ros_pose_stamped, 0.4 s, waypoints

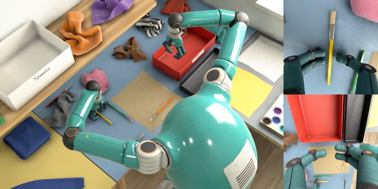R 401 -326 183, -1 1 -100, -100 0 1, 18, tips 0 -18 129, 12 17 130, -12 17 131. L 545 107 0, 1 0 -100, -1 -100 0, 23, tips 0 21 129, 12 -20 131, -12 -20 131. Base. Camera -325 684 1614, 40 -41 -82, -76 -65 -4
right_pose: {position: {x: 0.4006, y: -0.3259, z: 0.1829}, orientation: {x: -0.707, y: 0.707, z: 0.004, w: 0.001}}
right_gripper: {position: 0.0182}
right_thumb: {thumb_x: 0.0000, thumb_y: -0.0184, thumb_z: 0.1292}
right_index: {index_x: 0.0115, index_y: 0.0169, index_z: 0.1303}
right_middle: {middle_x: -0.0115, middle_y: 0.0170, middle_z: 0.1307}
left_pose: {position: {x: 0.5449, y: 0.1070, z: -0.0005}, orientation: {x: -1.000, y: 0.005, z: -0.004, w: 0.001}}
left_gripper: {position: 0.0234}
left_thumb: {thumb_x: 0.0000, thumb_y: 0.0207, thumb_z: 0.1293}
left_index: {index_x: 0.0115, index_y: -0.0195, index_z: 0.1306}
left_middle: {middle_x: -0.0115, middle_y: -0.0200, middle_z: 0.1306}
base: {forward: 0.0000, left: 0.0000, turn_left: 0.000}

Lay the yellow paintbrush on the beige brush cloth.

right_thumb: {thumb_x: 0.0000, thumb_y: -0.0183, thumb_z: 0.1287}
right_index: {index_x: 0.0115, index_y: 0.0170, index_z: 0.1302}
right_middle: {middle_x: -0.0115, middle_y: 0.0171, middle_z: 0.1306}
left_pose: {position: {x: 0.5449, y: 0.1070, z: -0.0009}, orientation: {x: -1.000, y: 0.005, z: -0.004, w: 0.001}}
left_gripper: {position: 0.0147}
left_thumb: {thumb_x: 0.0000, thumb_y: 0.0158, thumb_z: 0.1292}
left_index: {index_x: 0.0115, index_y: -0.0152, index_z: 0.1304}
left_middle: {middle_x: -0.0115, middle_y: -0.0150, middle_z: 0.1303}
